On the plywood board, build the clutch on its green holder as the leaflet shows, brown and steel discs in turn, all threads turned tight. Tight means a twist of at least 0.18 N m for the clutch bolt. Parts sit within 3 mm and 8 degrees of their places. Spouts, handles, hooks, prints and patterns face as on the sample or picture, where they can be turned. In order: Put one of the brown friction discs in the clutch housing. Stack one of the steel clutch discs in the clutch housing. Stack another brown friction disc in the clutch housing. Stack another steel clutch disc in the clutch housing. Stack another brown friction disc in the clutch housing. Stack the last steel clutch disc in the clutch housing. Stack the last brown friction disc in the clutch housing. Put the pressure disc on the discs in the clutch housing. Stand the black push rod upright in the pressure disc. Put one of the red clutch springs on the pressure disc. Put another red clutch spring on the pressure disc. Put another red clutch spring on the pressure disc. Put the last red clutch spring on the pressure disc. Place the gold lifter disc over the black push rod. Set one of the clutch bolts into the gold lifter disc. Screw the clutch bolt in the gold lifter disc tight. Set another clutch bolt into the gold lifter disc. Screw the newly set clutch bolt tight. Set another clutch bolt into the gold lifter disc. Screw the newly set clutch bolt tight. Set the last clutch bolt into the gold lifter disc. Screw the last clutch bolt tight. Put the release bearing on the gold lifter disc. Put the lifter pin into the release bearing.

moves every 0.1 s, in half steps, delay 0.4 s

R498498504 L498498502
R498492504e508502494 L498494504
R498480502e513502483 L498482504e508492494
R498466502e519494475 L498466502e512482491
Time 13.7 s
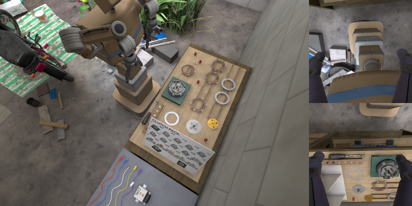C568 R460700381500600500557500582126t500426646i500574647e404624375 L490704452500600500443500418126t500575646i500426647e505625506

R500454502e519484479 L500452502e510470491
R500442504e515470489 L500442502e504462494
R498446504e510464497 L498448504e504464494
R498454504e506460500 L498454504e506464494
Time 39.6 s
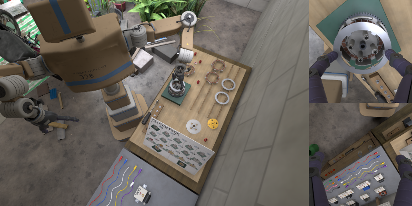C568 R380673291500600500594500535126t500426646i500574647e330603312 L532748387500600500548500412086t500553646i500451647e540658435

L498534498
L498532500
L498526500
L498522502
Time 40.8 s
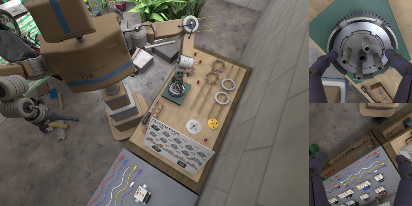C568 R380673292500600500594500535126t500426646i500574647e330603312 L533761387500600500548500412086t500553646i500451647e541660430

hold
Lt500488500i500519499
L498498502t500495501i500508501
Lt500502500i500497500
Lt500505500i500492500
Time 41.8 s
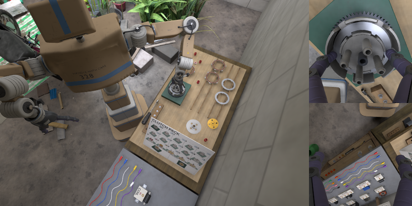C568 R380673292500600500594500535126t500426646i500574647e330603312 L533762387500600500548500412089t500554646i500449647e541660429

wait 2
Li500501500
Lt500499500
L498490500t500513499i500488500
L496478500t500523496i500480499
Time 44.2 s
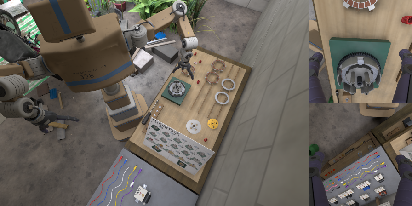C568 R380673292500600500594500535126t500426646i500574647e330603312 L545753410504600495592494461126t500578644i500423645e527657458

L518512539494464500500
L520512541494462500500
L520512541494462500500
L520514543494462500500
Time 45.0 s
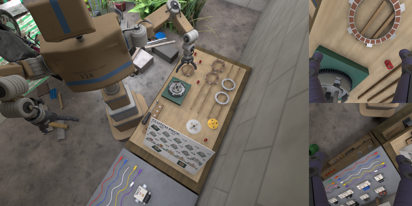C568 R380673292500600500594500535126t500426646i500574647e330603312 L554759425507599490599494515126t500578644i500423645e518660466

L509514522498488500500
hold
hold
hold
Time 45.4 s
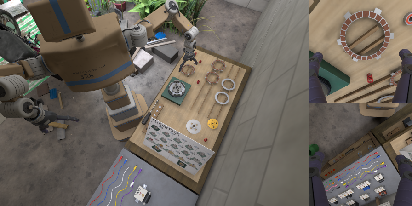C568 R380673292500600500594500535126t500426646i500574647e330603312 L559763434509599488592496538126t500578644i500423645e515663468

hold
L496512500
L494526498
L496532498
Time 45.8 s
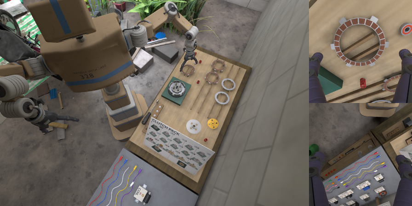C568 R380673292500600500594500535126t500426646i500574647e330603312 L561766438510599487589497546126t500578644i500423645e515665469

L498526500
L498520502
L496514500
L496506502
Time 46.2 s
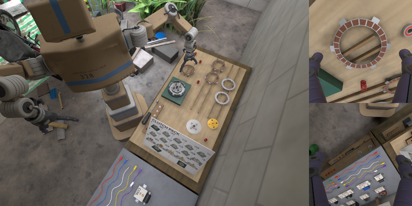C568 R380673292500600500594500535126t500426646i500574647e330603312 L561769437510599487589497546126t500578644i500423645e515667468

hold
hold
hold
Lt500493502i500504502
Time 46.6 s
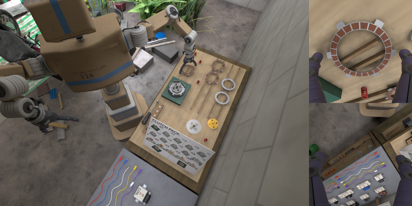C568 R380673292500600500594500535126t500426646i500574647e330603312 L561774437510599487589497545126t500578644i500423645e516670467

hold
hold
Lt500497500i500506501
Lt500496500i500506500
Li500503500
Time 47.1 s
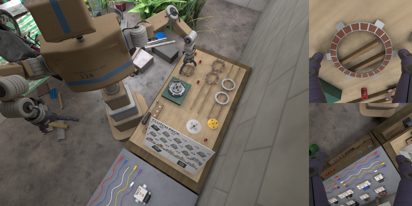C568 R380673292500600500594500535126t500426646i500574647e330603312 L561774437510599487589497545126t500575645i500424645e516670466

Lt500498502i500504502
Lt500495503i500510504
Lt500493503i500514505
Lt500492502
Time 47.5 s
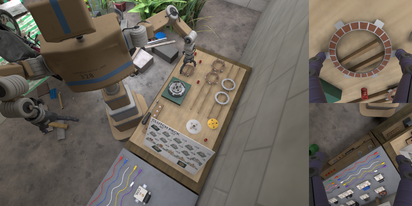C568 R380673292500600500594500535126t500426646i500574647e330603312 L561774437510599487589497545125t500571646i500429646e516670466

L498498500t500491502i500512503
hold
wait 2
L498484500
L496468500
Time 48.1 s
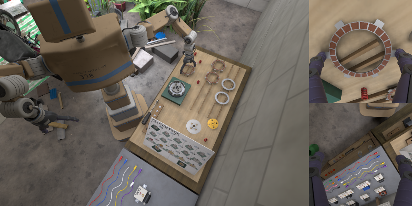C568 R380673292500600500594500535126t500426646i500574647e330603312 L561774437510599487589497546124t500570647i500430647e516670466

L494444496e487476515
L489426487502504500500
L476426459504512500500
L460436430506518502500
L451448415508522504500
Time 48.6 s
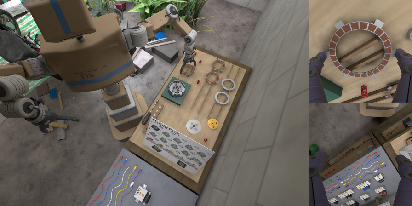C568 R380673292500600500594500535126t500426646i500574647e330603312 L561772437510599487589497545124t500570647i500430647e516668467

L449452409508526504500e540486468
L449456407508530506500
L449460407508530506500e565482436
L447472407510528505500e572478420
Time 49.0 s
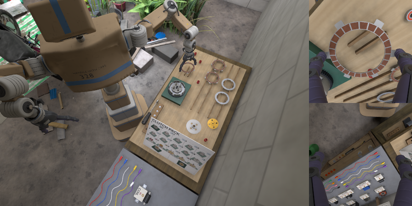C568 R380673292500600500594500535126t500426646i500574647e330603312 L558759431510599489591496541124t500570647i500430647e515661469

Re500500498 L445482407508528508500e569486406
L449494411506524508500
L454504422504518506500
L467510442502512504500
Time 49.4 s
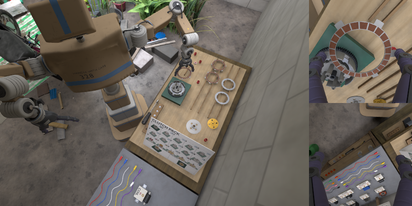C568 R380673292500600500594500535126t500426646i500574647e330603312 L546749410505600494598496520124t500570647i500430647e525658460

L478510465502508502500
L487506485
hold
hold
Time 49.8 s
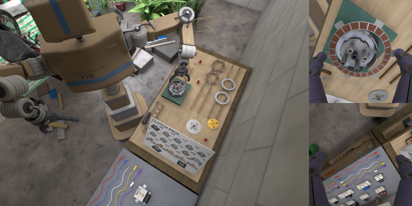C568 R380673291500600500594500535126t500426646i500574647e330603312 L537747393501600499600499504124t500570647i500430647e538657440

hold
L498512500
L498526498502500500500
L500532498
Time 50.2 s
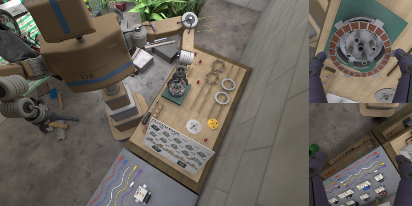C568 R380673292500600500594500535126t500426646i500574647e329603312 L533750387500600501600500499124t500570647i500430647e540658433

L500532498502500498500
L498526500
L496520502
L496518502
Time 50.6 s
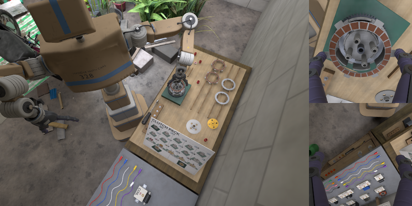C568 R380673292500600500594500535126t500426646i500574647e330603312 L533753386500600501600500499123t500570647i500430647e541658432

L498518502
L498516500
L498514500
L498508502
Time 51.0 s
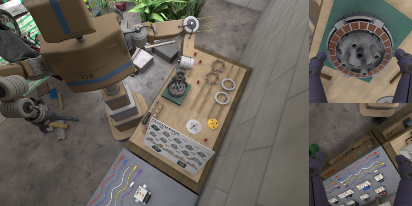C568 R380673291500600500594500535126t500426646i500574647e329603312 L533759386500600502600500499123t500570647i500430647e542660429

L496500502
hold
hold
Lt500494502i500510503
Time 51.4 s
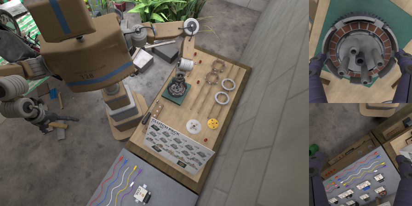C568 R380673291500600500594500535126t500426646i500574647e330603312 L533763386500600502600500499123t500570647i500430647e542661427

Lt500498501i500503501
Lt500501500i500499500
Lt500503500i500497500
Lt500505499i500495498
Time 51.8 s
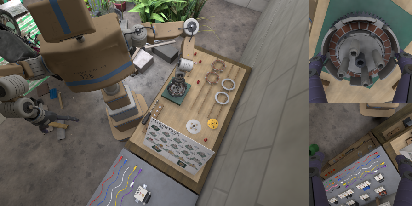C568 R380673292500600500594500535126t500426646i500574647e330603312 L533764386500600502600500499124t500570647i500430647e542661427

Lt500513494i500488494
Lt500510494i500490494
Li500493496
hold
hold
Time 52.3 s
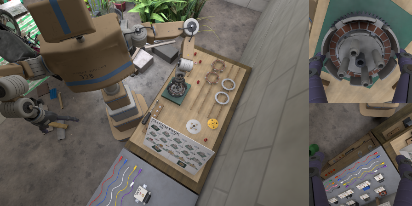C568 R380673292500600500594500535126t500426646i500574647e330603312 L533764386500600502600500499126t500574646i500426647e542661427

hold
hold
hold
hold
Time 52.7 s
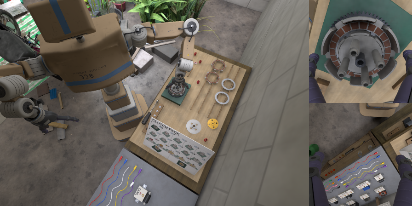C568 R380673292500600500594500535126t500426646i500574647e330603312 L533764386500600502600500499126t500584640i500417641e542661427

L498482502
L498464502
L498442500
L498428498
L496436500
L498452502
L498474502
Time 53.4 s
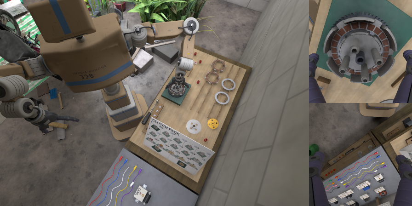C568 R380673291500600500594500535126t500426646i500574647e330603312 L533761386500600502600500499126t500584640i500417641e542660428

L498488500
hold
hold
hold
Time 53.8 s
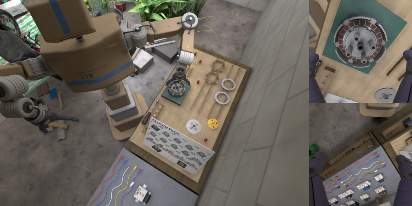C568 R380673292500600500594500535126t500426646i500574647e330603312 L533748386501600502600499499126t500584640i500417641e541658433

B498502497
B493506492
B488512487
B483516482
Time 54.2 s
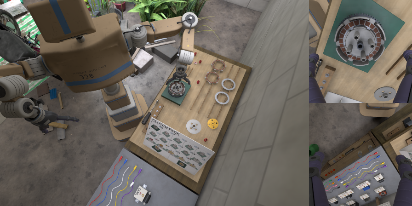C568 R380673291500600500594500535126t500426646i500574647e330603312 L533747386500600502600500499126t500584640i500417641e541657433

B478521477
B473525472
B470529468
B467532464
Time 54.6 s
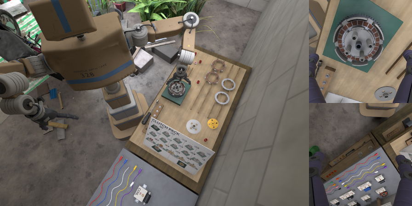C568 R379673296500600500594500533126t500426646i500574647e329603317 L535747387501600502600499497126t500584640i500417641e543657433

B463536460
B461538458
B459541455
B458542453
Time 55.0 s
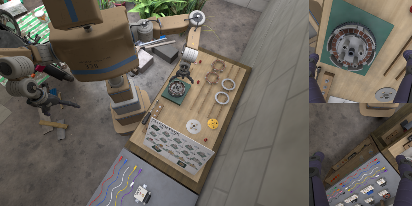C568 R378673313500600500597500525126t500426646i500574647e329603336 L540747390501600502599500488126t500584640i500417641e551657436

B457542453
B457543453
B459541455
B459541455
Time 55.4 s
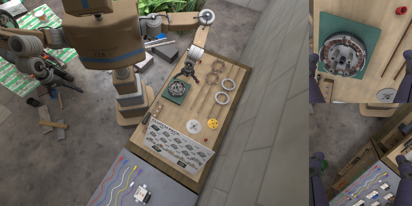C568 R378673338500600500599500512126t500426646i500574647e333603365 L549747394501600502597500476126t500584640i500417641e565657437

B460539457
B462537459
B466533463
B470529468
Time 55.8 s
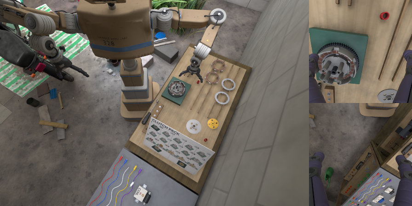C568 R382673364500600500600500499126t500426646i500574647e341603397 L559747397501600502593500463126t500584640i500417641e581658437

B474525472
B477522475
B482517481
R498498504 B487512487
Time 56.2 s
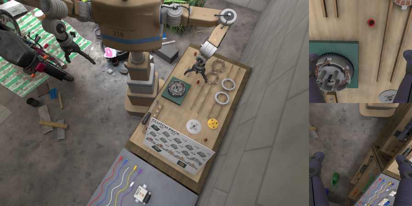C568 R388673386500600500599500488126t500426646i500574647e351603425 L568747399501600501588500453126t500584640i500417641e594658436

B493507492
hold
hold
hold
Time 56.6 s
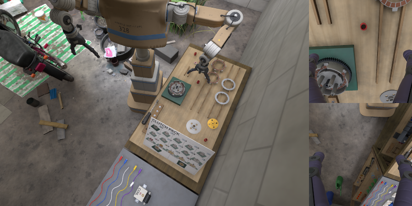C568 R393673398500600500598500481126t500426646i500574647e359603441 L572747399501600501585500447126t500584640i500417641e602658434

hold
hold
L514502495t500490506i500508505
L529508482500502500500t500487505i500512505
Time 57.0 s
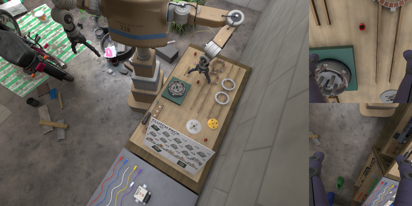C568 R393673399500600500598500480126t500426646i500574647e361603444 L573747398501600501584500446126t500584640i500417641e604658433

L550518469500506500500t500488504i500512504
L568524458498508500500t500493501i500511502
L582526453498510500500t500498501i500514501
L584528453498512500500t500499500i500513500
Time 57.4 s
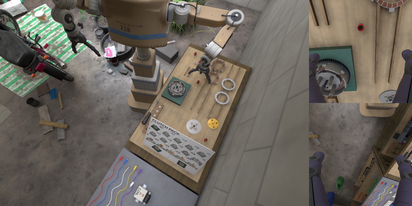C568 R393673400500600500598500480126t500426646i500574647e361603444 L575748397501600501584500446126t500579643i500420643e604657434

L583528451498512500500t500497500i500511500
L583528449498512500500t500490500i500505500
L583528449498512498500t500489500i500502500
L583528449498510498500t500494500i500502500
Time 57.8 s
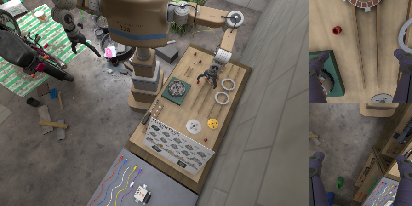C568 R393673399500600500598500480126t500426646i500574647e361603444 L587753389500600501581500442119t500569646i500434647e604658433

L576526454498508498500t500495502i500516501
L568522460498508498500t500501500i500501500
L546514471498506498500t500498499i500497500
L531508480e453528449
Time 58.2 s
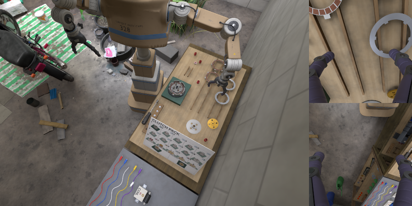C568 R393673400500600500598500480126t500426646i500574647e361603444 L605759378499600501576501435100t500560646i500444647e600661424

L516502491498502498500e472518472
hold
R498498504
hold
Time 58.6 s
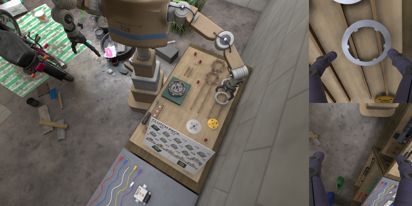C568 R393673399500600500598500480126t500426646i500574647e361603444 L620765369499600501572501431094t500557646i500447647e591669409

L496496502
hold
L496502504
L496514504
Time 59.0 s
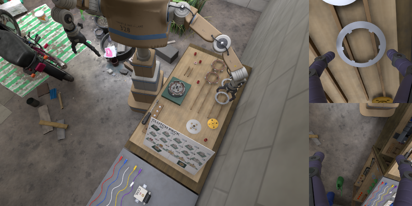C568 R393673400500600500598500480126t500426646i500574647e361603444 L621765368500600500572500430095t500556646i500445647e588671406

L496522504
L496522502
L496516504
L496512504
